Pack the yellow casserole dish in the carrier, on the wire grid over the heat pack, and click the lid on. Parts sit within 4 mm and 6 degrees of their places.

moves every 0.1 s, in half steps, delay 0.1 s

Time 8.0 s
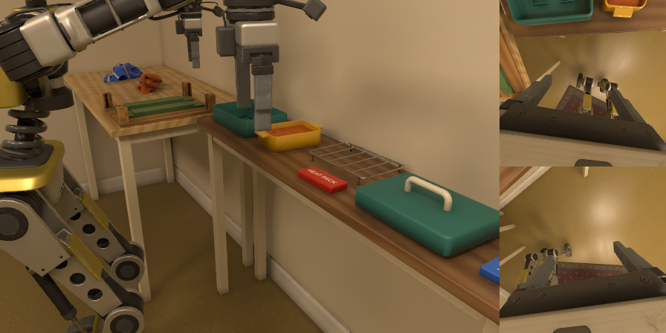C523 R496543404500600500522500402110e463498467 L453554582500600500522500402110e399509629

hold
R500500497
R501504490497498500500
R504508474493498499500
R506512457487496497500e510520485
R506516439481494497500e516532479
R507520423474492499500e518540473
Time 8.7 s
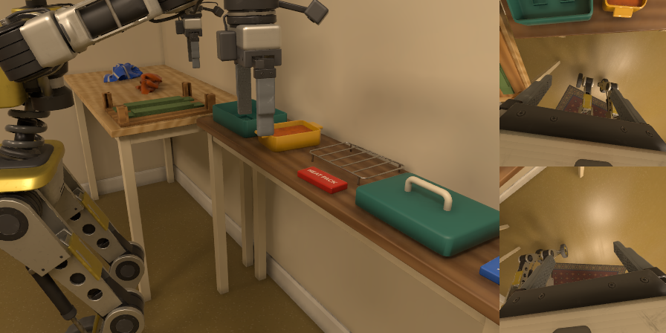C523 R497545399501600495524495403110e464500465 L453554582500600500522500402110e399509629

R507520405470490500500e518548465
R503518388463486502500e516554461
R498514375458482505500e516562452
R495506364452480509500e511572448
R491494356446476513500e507578444
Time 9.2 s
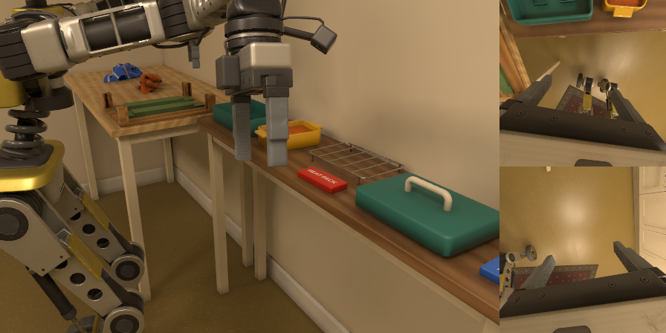C523 R498549372502594466535468412110e468513455 L453554582500600500522500402110e399509629

R490482352440472522500e499580438
R488468353437470529500e490582435
R492458359434466535500e482586430
R498444370432462544500e471586427
R504434384429460552500e461582423
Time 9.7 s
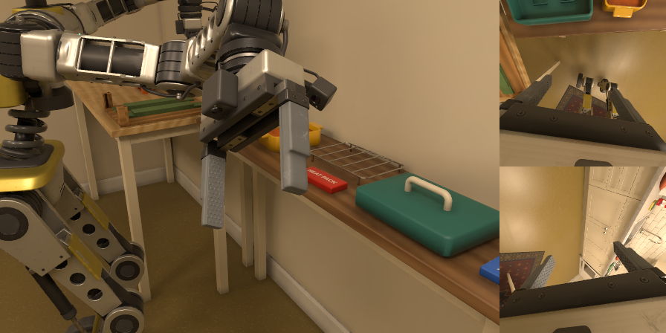C523 R495545338499568427560442445110e467534438 L453554582500600500522500402110e399509629

R515430401428460560500e453574421
R528432420430460567500e443566420
R542440441431458572500e437556417
R551452457432458576500e430544422
R558468474435460579500e427532425
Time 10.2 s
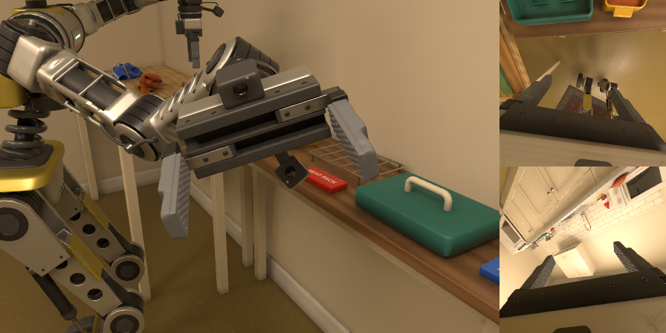C523 R500527309512508401597478510110e454552416 L453554582500600500522500402110e399509629

R559488488437464580500e425520428
R558506498440466580500e426508432
R554524502442466580500e430494438
R546538506447468578500
R533548508451470574500
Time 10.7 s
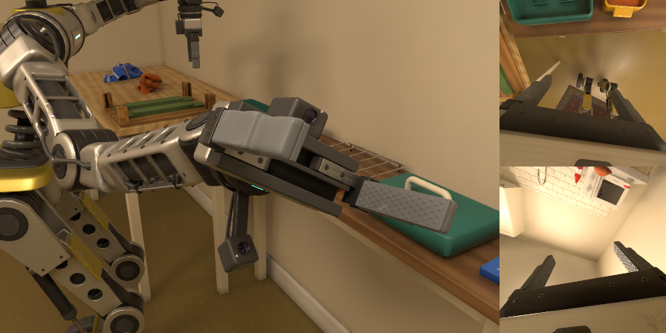C523 R515525306550478416575559530110e435556398 L453554582500600500522500402110e399510629

R523554507455472569500
R513554506457474564500
R504552504461476559500
R497550503466478553500e469464475
R490544499470482546500e475462477
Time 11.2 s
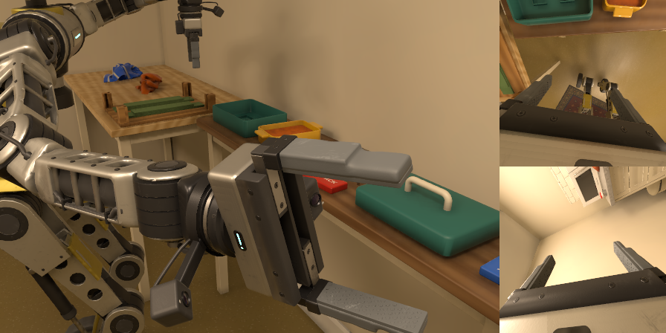C523 R520538308579489440518598507110e422548388 L453554582500600500522500402110e399509629

R489536498475484540500
R489530498478486534500
R487524499483488528500
R492518501487490521500
R493510499491494513500
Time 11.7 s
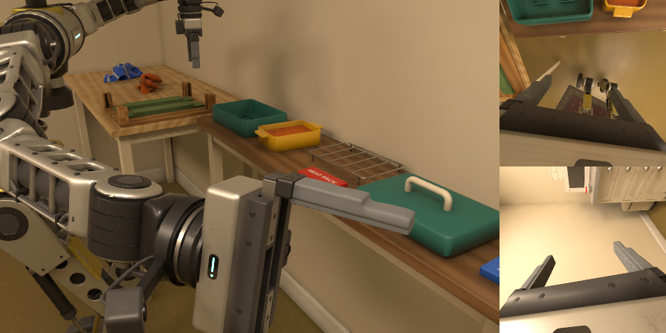C523 R518547307588506452486598486110e417541384 L453554582500600500522500402110e399509629

R496506499496498507500
hold
hold
R501500501500500500500
hold
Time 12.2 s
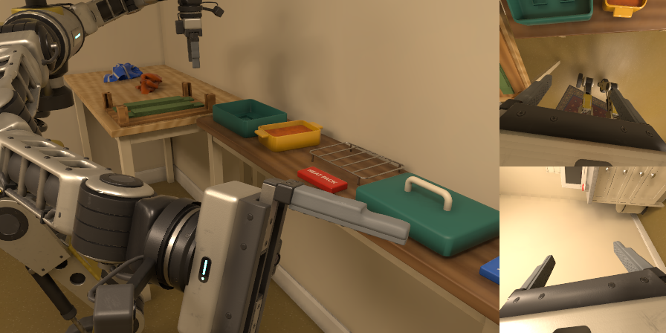C523 R516549307588511455478595480110e417539383 L453554582500600500522500402110e399509629

hold
R506500511496496502500
R522498533489486506500
R541500563481476512500e501492499
R558500594471464520500e506488500
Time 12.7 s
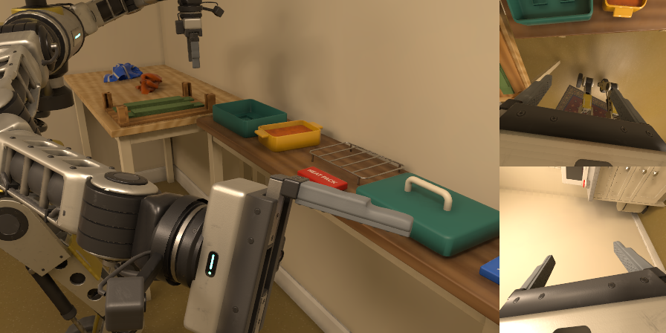C523 R517549309589511457477595477110e417539383 L453554582500600500522500402110e399509629

R566506628460452524500e507486498
R568512659452442527500
R559526686442432529500
R541538704434422529500e507490501
R514558716430414531500e504486501
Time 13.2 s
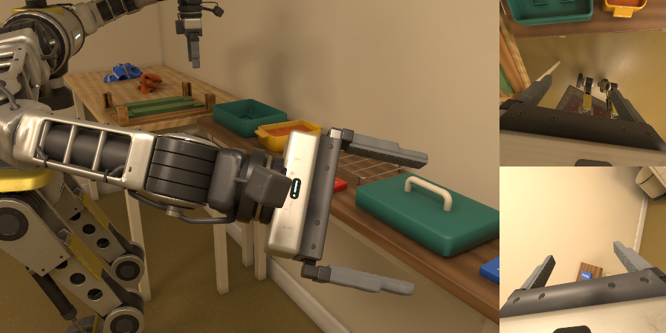C523 R534550341597521490477575437110e418536383 L453554582500600500522500402110e399509629

R483570718427408529500e506484500
R452584708424402526500e503484500
R419592688426398523500e501486499
R394594662430398521500e500486497
R375594632435398520500e497488497
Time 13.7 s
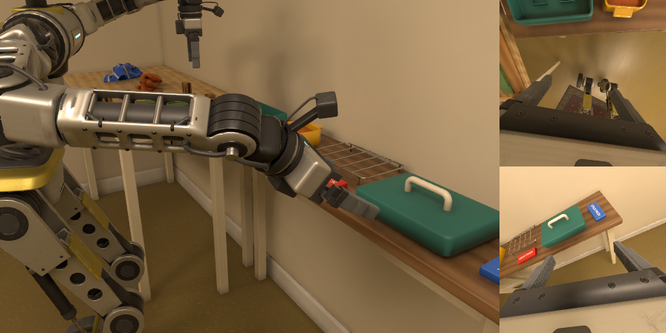C523 R529571402569560541543512410110e419532383 L453554582500600500522500402110e399509629

R366586603439400518500e498488496
R363576576447404517500e497490497
R367564553454412516500
R377552533463420515500
R392540519470430513500
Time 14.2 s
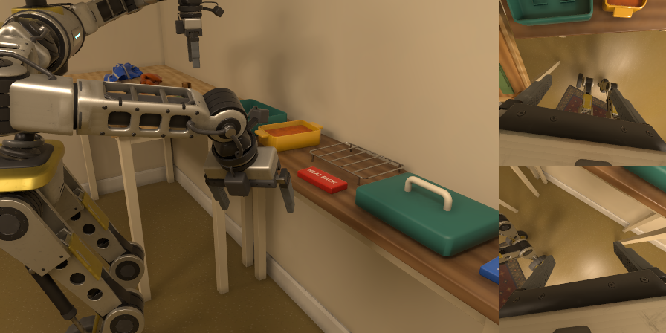C523 R494592428518590539597490477110e418528382 L453554582500600500522500402110e399509629

R411528510477442511500
R431520506482456508500
R453512501489468506500
R473506500493482505500
R489502501
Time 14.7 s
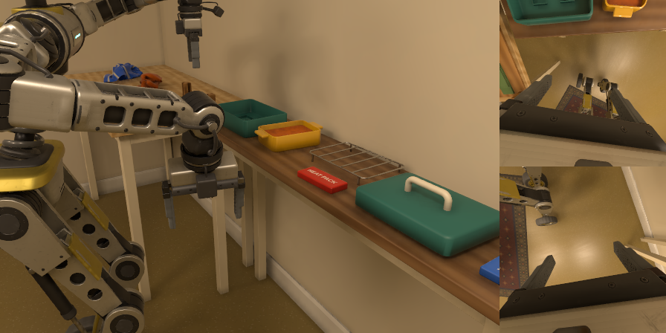C523 R473599431495597522596499527110e416527382 L453554582500600500522500402110e399509629

hold
hold
hold
B500500503
B500500511
B500500523
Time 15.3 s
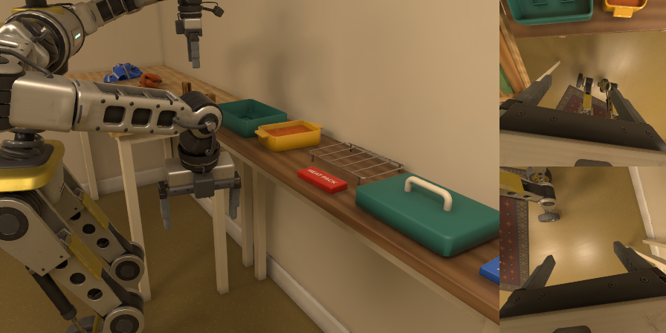C523 R472600431494598521596500530110e417527382 L453554583500600500522500402110e399509629

R500500500500498500500 L499500501 B500500536
R501500501 B500500547
L499500501 B500500557
B500500565
B500500572
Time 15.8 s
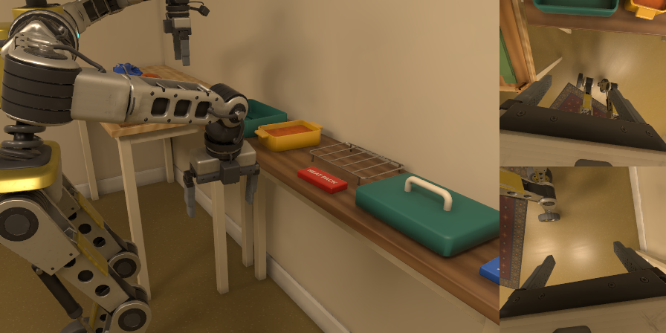C523 R481600446490598520590500544110e434528390 L441554594500600500536500407110e381509632

L499500501 B500500576
B500500578
B500500578
B500500576
B500500572
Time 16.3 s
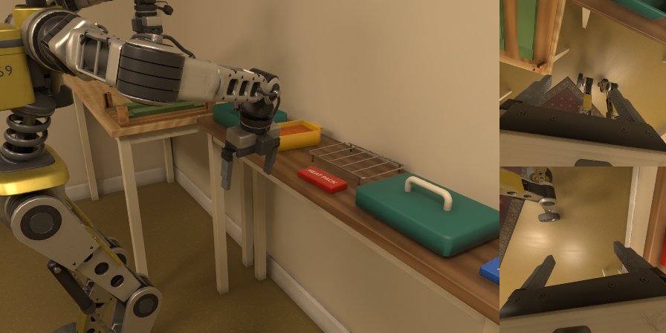C523 R493600479485598516574500567110e463528412 L413554610500600500560500420110e345509629

B500500566
B500500558
L501500499 B500500548
B500500537
B500500526
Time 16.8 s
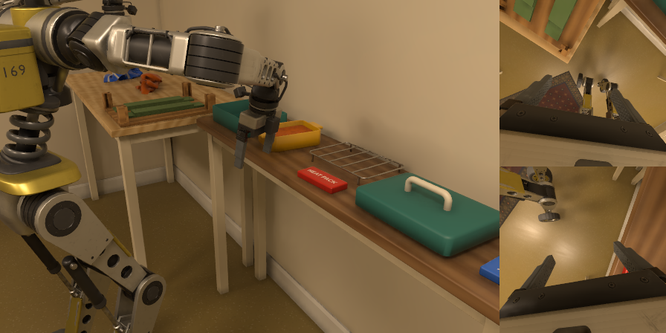C523 R496600508482598512557500582110e482528436 L388554617500600500577500436110e316509620

B500500513
R500500497 L503500500 B504500500
B513500487
B526499474
B539499461
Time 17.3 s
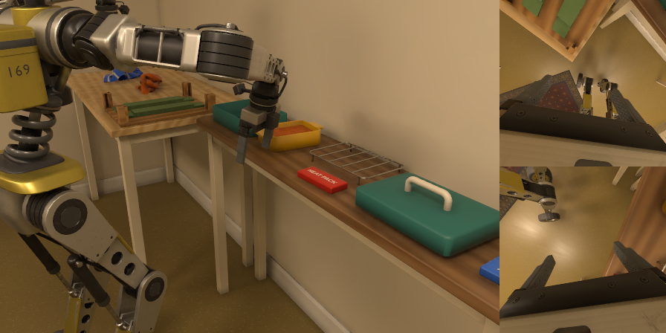C523 R496599514482598512553500585110e486527441 L384554618500600500580500439110e314509620

R503502500 L504502501 B550498451
R501502499500502500500 B557497443
B562496438
L503500500 B564496435
B564496436
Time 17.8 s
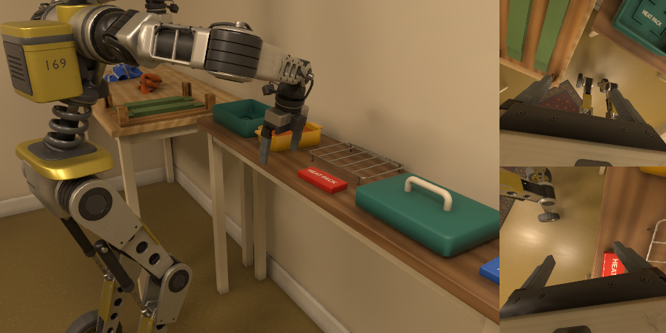C523 R514600510485598515569500572110e489527440 L425554634500600500567500425110e355509648

B560497440
B553498447
B543498456
L497498500 B532498467
B520499479
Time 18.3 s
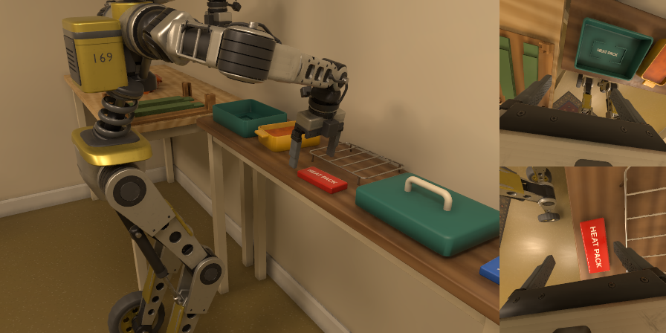C523 R533600502488598518583500556110e494527439 L472555642500600500549500413110e406509670

R500498500
R499498501 L494498500
hold
hold
hold
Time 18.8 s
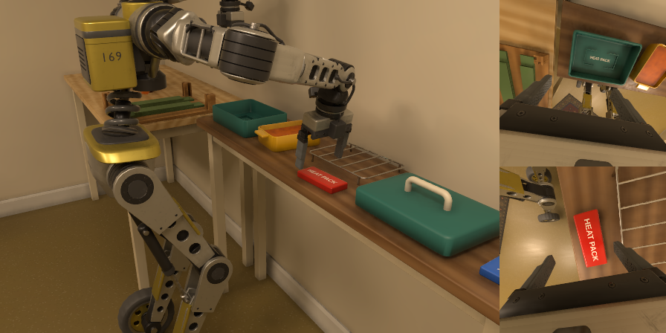C523 R535600500489598519585500553110e495527439 L479554642500600500546500411110e414509673

hold
hold
R508512515500498500466 L484500509500500500466
R513526528 L463500521
R513546528500498500500 L438500533
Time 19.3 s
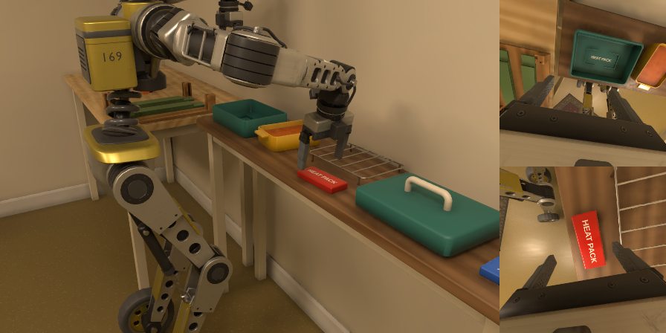C523 R536601501489598519585500553106e496528439 L478554643500600500546500411102e413510673

R510558519500498500500 L423500541
R505556510 L419500543
R502542504 L426500541
R500526500 L440500532
R500514500 L456500522
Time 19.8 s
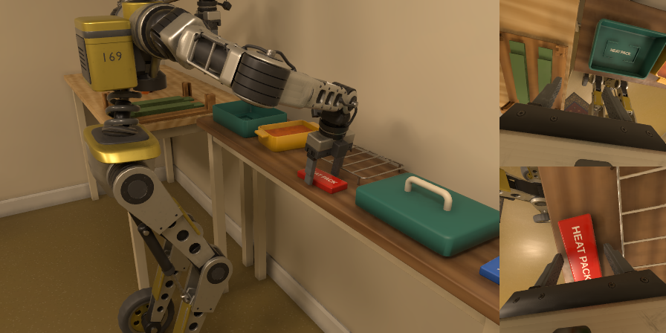C523 R538614506488598518584500555076e500538444 L457554654500600500546500411076e392516674

L474500514
L488500508
hold
hold
hold
R500500500500500500460
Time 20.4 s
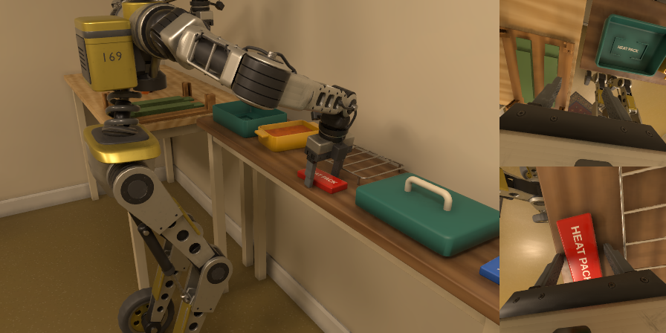C523 R538615506488598518584500555076e500539444 L453554657500600500546500411076e385519672

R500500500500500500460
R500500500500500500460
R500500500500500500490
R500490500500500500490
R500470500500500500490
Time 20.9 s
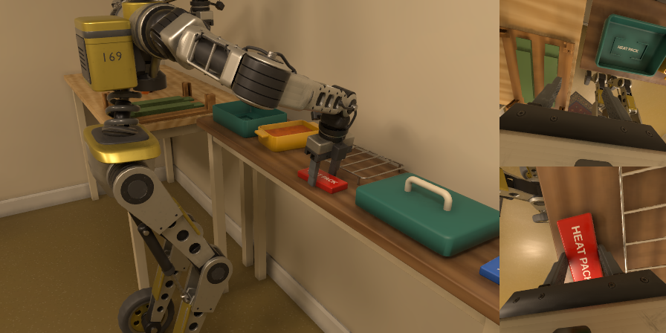C523 R538615506488598518584500555055e500539444 L453554657500600500546500411076e385519672

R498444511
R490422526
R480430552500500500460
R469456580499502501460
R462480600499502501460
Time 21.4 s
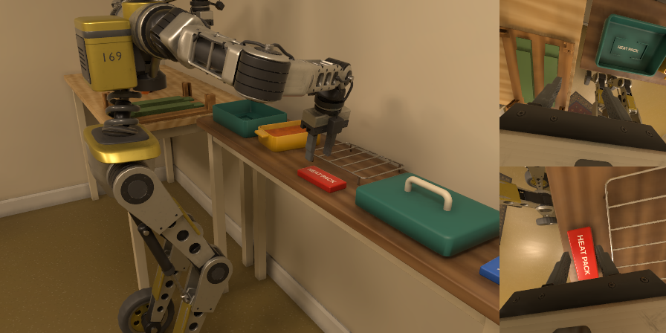C523 R536601511489598518584499554048e500536444 L453554657500600500546500411076e385519672

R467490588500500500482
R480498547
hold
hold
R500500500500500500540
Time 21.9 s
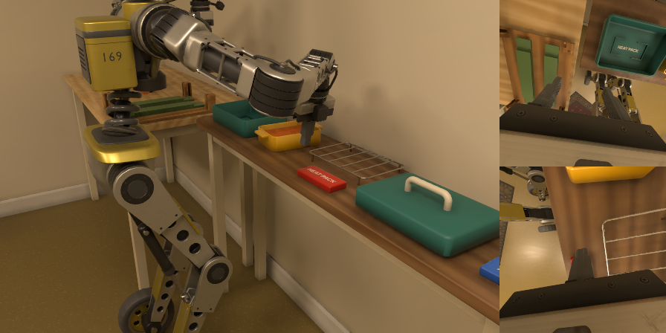C523 R530598528489598518584500554000e507545452 L453554657500600500546500411076e385519672

R500500500500500500540
R500500500500500500540
R500500500500500500536
hold
hold
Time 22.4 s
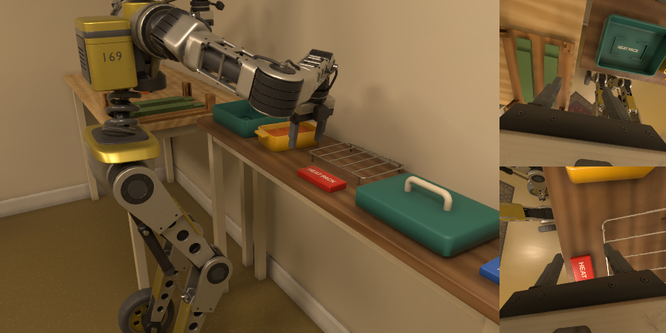C523 R530598528489598518584500554076e507545452 L453554657500600500546500411076e385519672

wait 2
R506500484
R513500464500502500500
R524500443
R528500429501502501500
R530504427
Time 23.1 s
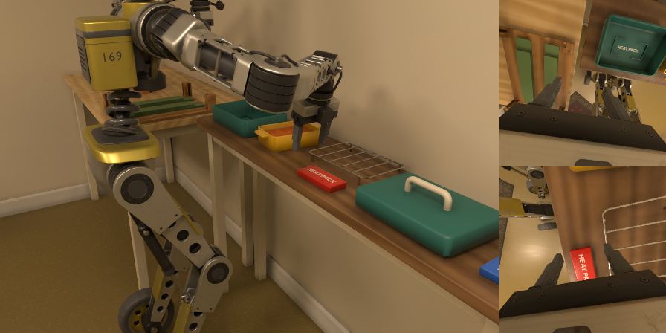C523 R532598521489598518585500553076e504541448 L453554657500600500546500411076e385519672

R526510435500502500500
R517518456
R509524478
R502520494
R501512499
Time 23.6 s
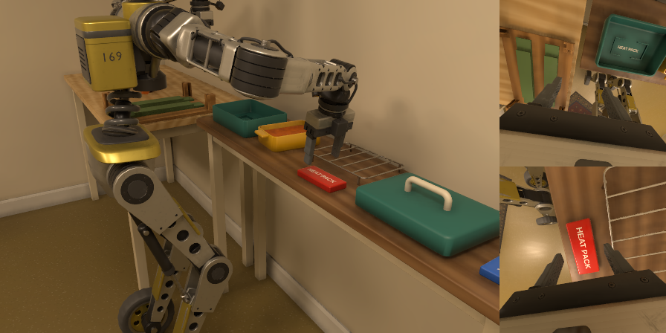C523 R538602507489598519585500552076e499534442 L453554657500600500546500411076e385519672

hold
hold
hold
R499522501
R499544501500502500500
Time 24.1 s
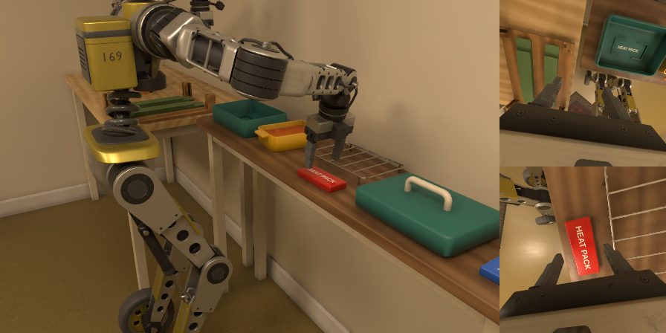C523 R538603507489598519585500552076e499535442 L453554657500600500546500411076e385519672

R500552500
R500546500
R500532500
R500518500
R500506500
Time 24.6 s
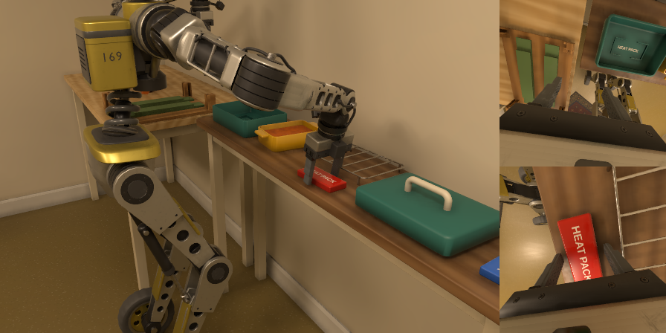C523 R538615507489598519586500551076e500539444 L453554657500600500546500411076e385519672

hold
hold
R500500500500500500460
R500500500500500500460
R500500500500500500460
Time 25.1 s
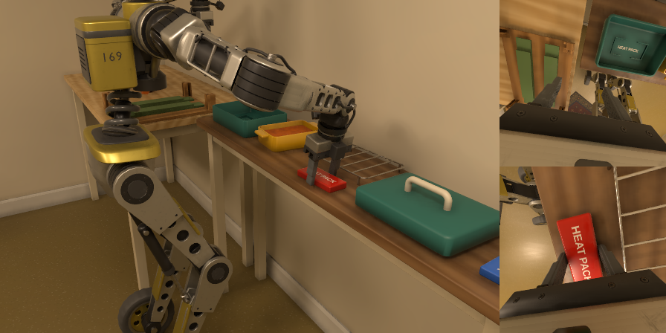C523 R538615507489598519586500551054e500540444 L453554657500600500546500411076e385519672

R500500500500500500490
R500488500500500500490
R500468500500500500490
R498444509
R492424525
R482430551
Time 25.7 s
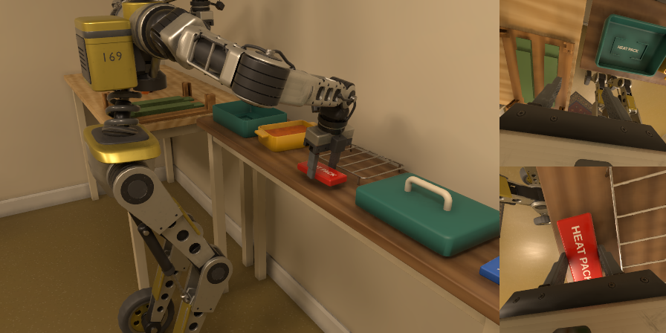C523 R538609508489598519586500551055e500537443 L453554657500600500546500411076e385519672

R471454578
R462478597
R461488604
R460494606e545552570
R458496605
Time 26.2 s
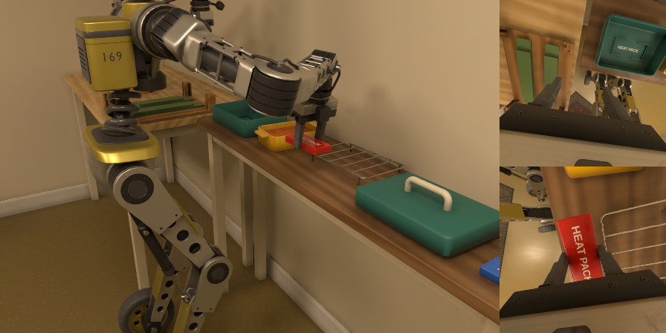C523 R530598528489598518586500551055e507546452 L453554657500600500546500411076e385519672

R460494606
R458494605
R459494603501502501500
R459496603
R461496604
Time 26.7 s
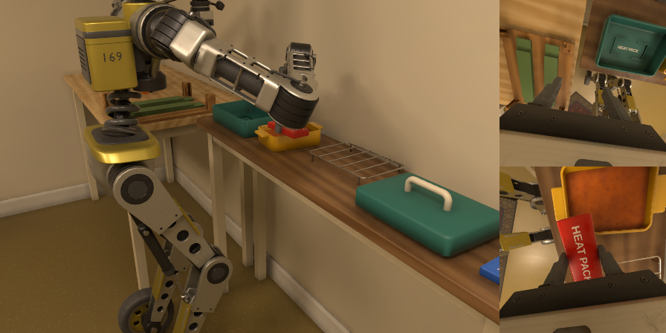C523 R519597556489598519586500551055e517558476 L453554657500600500546500411076e385519672

R461494604501500499500
R461494604
R458494605
R459494603
R459494603
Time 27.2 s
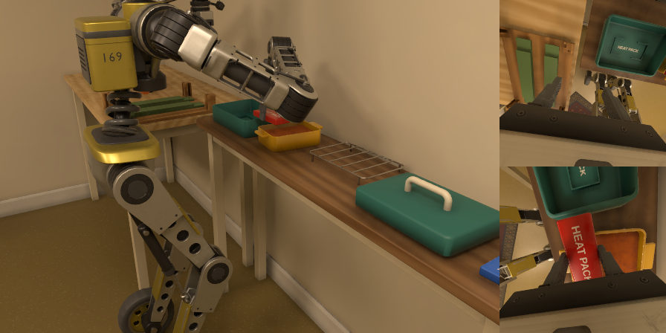C523 R509596584489598519586500551055e520562505 L453554657500600500546500411076e385519672

R459494603
R461494604
R461498602
R462504600500502500500
R466508587
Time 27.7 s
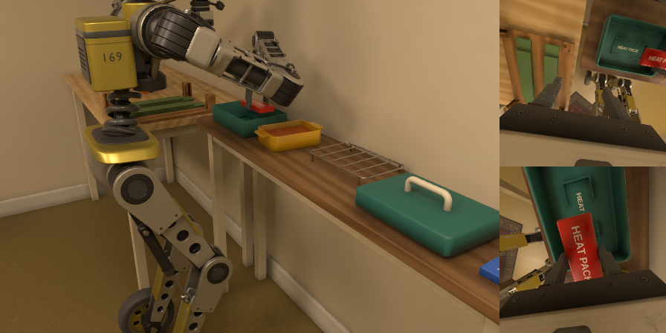C523 R498595612489598518586500551055e514560533 L453554657500600500546500411076e385519672

R476510567
R486508543503500500500
R493506523
R496504510
hold
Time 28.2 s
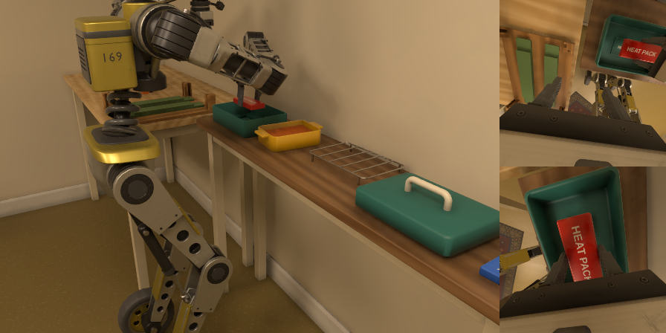C523 R492597628489598519587500550055e506557547 L453554657500600500546500411076e385519672

hold
hold
R503516500
R503536500
R500552500
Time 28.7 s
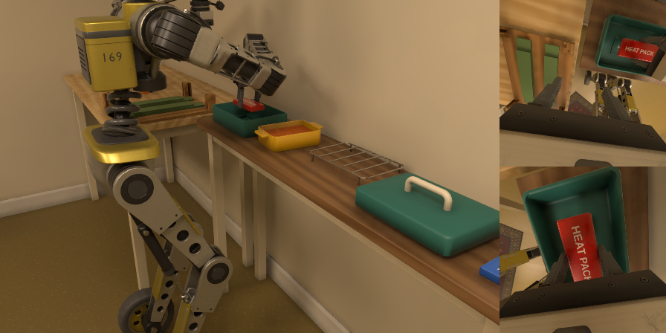C523 R492600628489598519587500550055e506557547 L453554657500600500546500411076e385519672

R499558499
R500550500
R500536500
R500522500
R499512499
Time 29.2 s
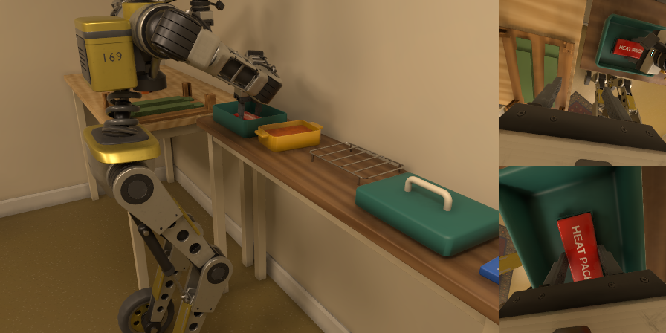C523 R492611629489598519587500550055e503562546 L453554657500600500546500411076e385519672

R499508499
hold
hold
R501490499
R501474499
R500452500
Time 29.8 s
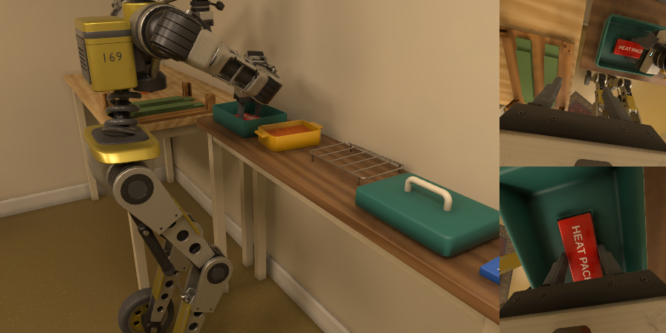C523 R492612628489598519587500550055e503562546 L453554657500600500546500411076e385519672

R499442499
R500446500
R500462500e510478504
R499478501
R500488500
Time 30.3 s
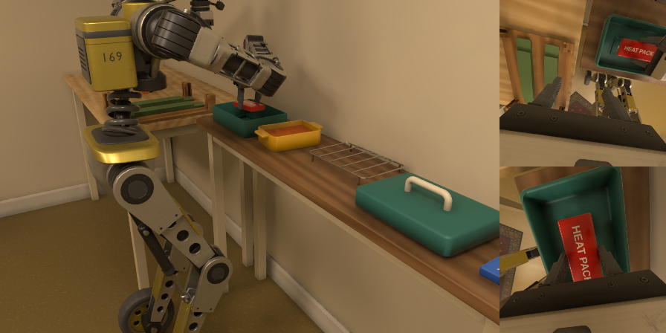C523 R492599628489598519587500550055e506558547 L453554657500600500546500411076e385519672

hold
hold
hold
R500518500
R500536500501500501500
